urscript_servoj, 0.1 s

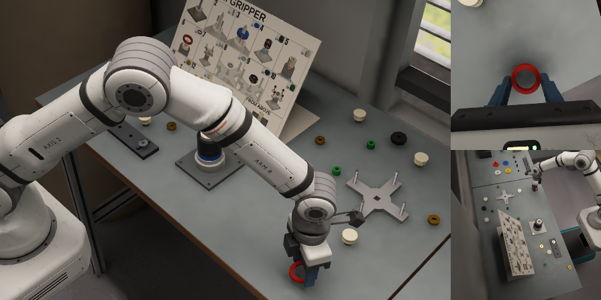R joints 52 44 92 0 44 -22, 419 -466 36, 0 1 -100, -51 -86 -1, 50. Torso joints 517. Base. Camera -181 -833 1068, 50 49 -71, 70 -72 0
servoj([0.9149, 0.7645, 1.6078, 0.0038, 0.7752, -0.3859])
rq_move(139)
set_torso([0.517])
set_base([0.000, 0.000, 0.0000])

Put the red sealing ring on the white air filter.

servoj([0.8567, 0.6845, 1.6910, 0.0036, 0.7769, -0.3595])
rq_move(140)
set_base([0.000, 0.000, -0.0001])
